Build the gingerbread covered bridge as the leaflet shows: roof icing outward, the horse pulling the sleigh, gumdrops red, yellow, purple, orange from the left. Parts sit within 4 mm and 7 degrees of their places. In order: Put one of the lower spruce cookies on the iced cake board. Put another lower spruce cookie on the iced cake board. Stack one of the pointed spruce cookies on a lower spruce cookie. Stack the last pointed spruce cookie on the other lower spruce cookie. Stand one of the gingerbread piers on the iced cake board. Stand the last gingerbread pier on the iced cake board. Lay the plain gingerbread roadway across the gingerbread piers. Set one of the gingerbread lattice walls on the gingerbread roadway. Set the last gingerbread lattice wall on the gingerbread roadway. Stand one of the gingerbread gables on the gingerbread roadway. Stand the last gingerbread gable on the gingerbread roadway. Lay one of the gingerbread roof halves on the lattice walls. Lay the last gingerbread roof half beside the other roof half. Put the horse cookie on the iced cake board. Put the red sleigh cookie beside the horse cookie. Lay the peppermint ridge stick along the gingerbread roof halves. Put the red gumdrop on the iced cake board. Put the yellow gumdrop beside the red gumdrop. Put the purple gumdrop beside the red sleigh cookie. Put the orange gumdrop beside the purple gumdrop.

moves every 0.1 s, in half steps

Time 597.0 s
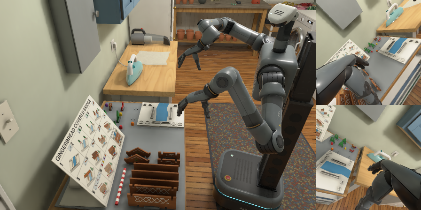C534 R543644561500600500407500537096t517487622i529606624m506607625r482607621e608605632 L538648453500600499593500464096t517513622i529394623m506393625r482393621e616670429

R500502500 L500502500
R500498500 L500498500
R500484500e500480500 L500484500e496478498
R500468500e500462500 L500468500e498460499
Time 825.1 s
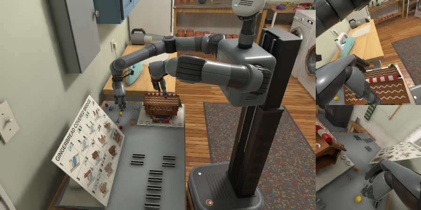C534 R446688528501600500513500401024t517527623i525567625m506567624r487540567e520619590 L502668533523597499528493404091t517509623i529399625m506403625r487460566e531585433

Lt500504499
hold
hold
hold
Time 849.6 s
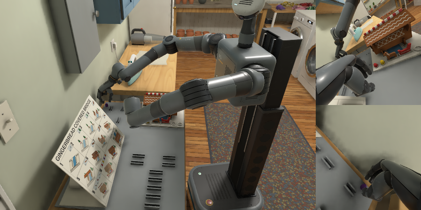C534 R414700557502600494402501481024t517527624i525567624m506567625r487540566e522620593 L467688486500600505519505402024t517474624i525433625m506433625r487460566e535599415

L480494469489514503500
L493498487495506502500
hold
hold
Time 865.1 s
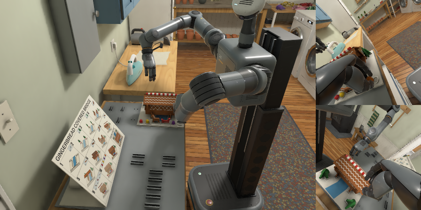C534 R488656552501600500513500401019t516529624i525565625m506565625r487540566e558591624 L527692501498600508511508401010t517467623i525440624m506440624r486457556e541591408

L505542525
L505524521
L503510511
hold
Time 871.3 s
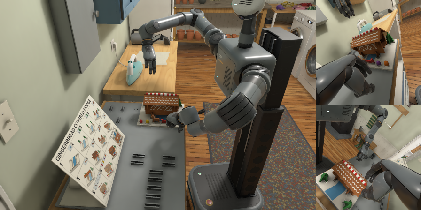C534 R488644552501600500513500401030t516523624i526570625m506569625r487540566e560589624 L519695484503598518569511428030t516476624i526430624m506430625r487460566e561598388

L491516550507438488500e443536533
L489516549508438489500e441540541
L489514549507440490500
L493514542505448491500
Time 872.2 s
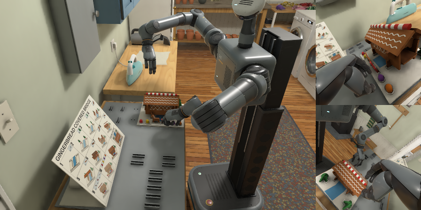C534 R488644552501600500513500401030t516523624i526570625m506569625r487540566e560589624 L516698497501596527598504480030t516476624i526430624m506430625r487460566e545612400

L504502502
L503502506
L502502508
L504502509
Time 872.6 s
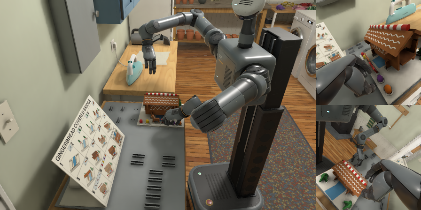C534 R488644552501600500513500401030t516523624i526570625m506569625r487540566e560589624 L516698499501596527598505480030t516476624i526430624m506430625r487460566e544612401

L504500509499500502500
L504500509
L504502509
L504502509
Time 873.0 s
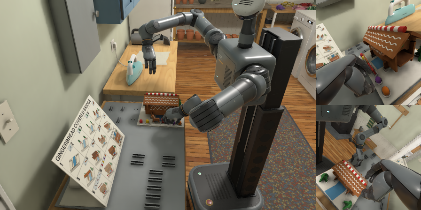C534 R488644552501600500513500401030t516523624i526570625m506569625r487540566e560589624 L516698501500596526598505480030t516476624i526430624m506430625r487460566e543613403

L503502506499498502500
hold
L504502500500500500500
Le496488503
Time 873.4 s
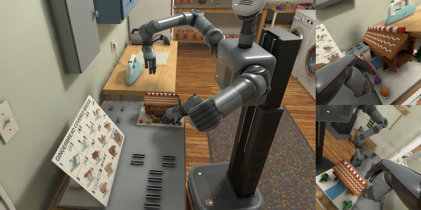C534 R488644552501600500513500401030t516523624i526570625m506569625r487540566e560589624 L516698501500596526598506480030t516476624i526430624m506430625r487460566e542613404

hold
L502502501
hold
R496508503504500497500 L502500492
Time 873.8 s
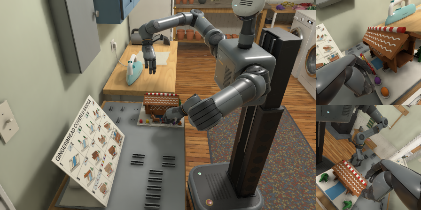C534 R488644552501600501513501401030t516523624i526570625m506569625r487540566e560590624 L516698501500597526598506480030t516476624i526430624m506430625r487460566e542613404

R484524505507502495500 L501496473
R465542506511506488500e424528472 L496490457
R448560508517508482500e404538459 L490480447
R435576510522508480500 L484472437
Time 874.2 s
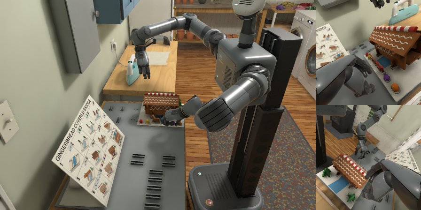C534 R479654554512599511509510401030t516523624i526570625m506570625r487540566e549594620 L514694491500597526598506480030t516476624i526430624m506430625r487460566e548608397

R432586513525510479500 L481466430
R436588513524510481500 L480464428
R446588512520508484500 L482464429e561450467
R461586509514506487500 L485468440e547454480
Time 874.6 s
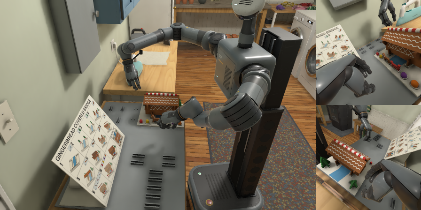C534 R467671557527593524505523403030t516523624i526570625m506570625r487540566e532604608 L510687477500597526598506480030t516476624i526430624m506430625r487460566e564597386

R478584506508504493500 L487476457e531470489
R491584504505502498500 L494488474e510482499
R501580503
R507568499 L502502496
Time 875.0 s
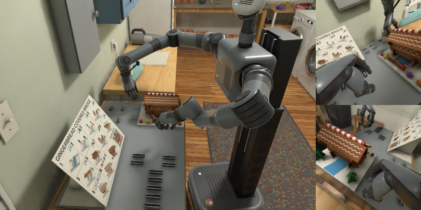C534 R463691558531591528505528404030t516523624i526570625m506570625r487540566e526613601 L508683471500597526598506480030t516476624i526430624m506430625r487460566e571593384

R514550499
R519530499
R526518498 L504502500
R530514500
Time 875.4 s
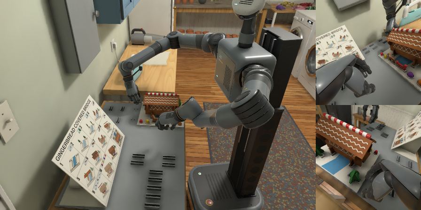C534 R467697557530591528504528404030t516523624i526570625m506570625r487540566e527616602 L508683470500597526598506480030t516476624i526430624m506430625r487460566e571593384

R528512499
R522508498
R512504499
hold
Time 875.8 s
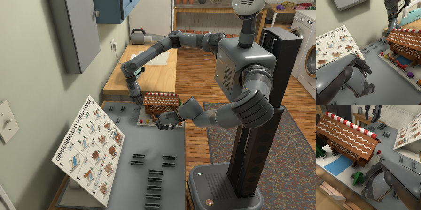C534 R470699557530591528504528404030t516523624i526570625m506570625r487540566e529616605 L508683471500597526598506480030t516476624i526430624m506430625r487460566e570593384

R504500500
hold
R504500500
R507500499
R510502499
R512502499
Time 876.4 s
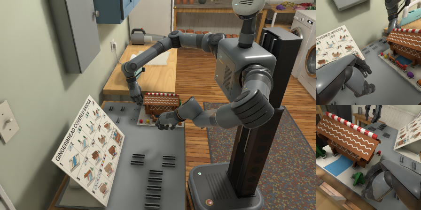C534 R471699557530591528504528404030t516523624i526570625m506570625r487540566e530616605 L508683471500597526598506480030t516476624i526430624m506430625r487460566e570593384

R511500501
R511500501
R512500499
R510500499500498500500e484504480
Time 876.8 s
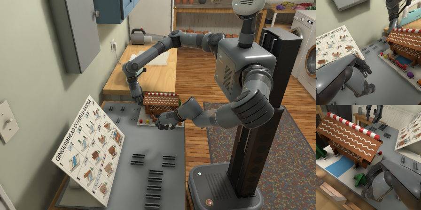C534 R473699556530591528504528404030t516523624i526570625m506570625r487540566e531616606 L508683471500597526598506480030t516476624i526430624m506430625r487460566e570593384

R507500499
hold
hold
hold
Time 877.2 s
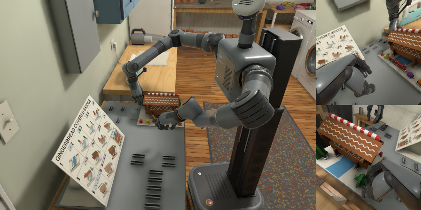C534 R473699556530591528505528404030t516523624i526570625m506570625r487540566e530615606 L508683471500597526598506480030t516476624i526430624m506430625r487460566e571593384

R490500501
R476498503
R467488502
R461474504
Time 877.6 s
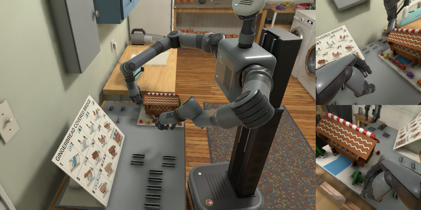C534 R468698557530591528505528404030t516523624i526570625m506570625r487540566e528616603 L508683471500597526598506480030t516476624i526430624m506430625r487460566e571593384

R462454507
R467436510
R477418513
R485408515e480468473
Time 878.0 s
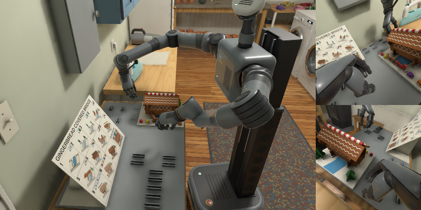C534 R460687558530591528505528404030t516523624i526570625m506570625r487540566e525612600 L508683471500597526598506480030t516476624i526430624m506430625r487460566e571593384

R489404517
R489402517
R491408516
R492416514
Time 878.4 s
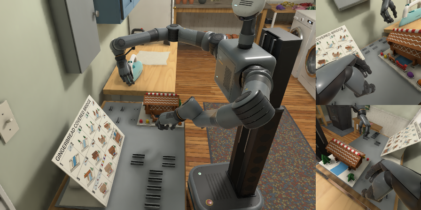C534 R457666562530591528505528404030t516523624i526570625m506570625r487540566e525604600 L508683471500597526598506480030t516476624i526430624m506430625r487460566e571593384

R496434512
R499456506
R503480504
R504496502
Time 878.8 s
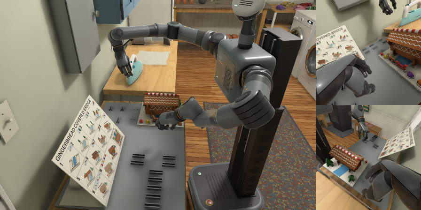C534 R455653564530591528505528404030t516523624i526570625m506570625r487540566e525600599 L508683471500597526598506480030t516476624i526430624m506430625r487460566e571593384

hold
hold
hold
hold
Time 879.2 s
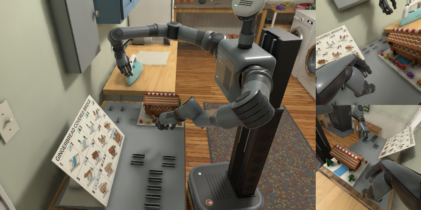C534 R455653564530591528505528404030t516523624i526570625m506570625r487540566e525600599 L508683471500597526598506480030t516476624i526430624m506430625r487460566e571593384

hold
hold
hold
hold
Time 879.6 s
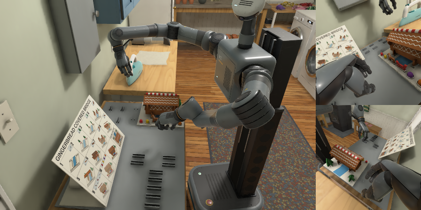C534 R455653564530591528505528404030t516523624i526570625m506570625r487540566e525600599 L508683471500597526598506480030t516476624i526430624m506430625r487460566e571593384

done
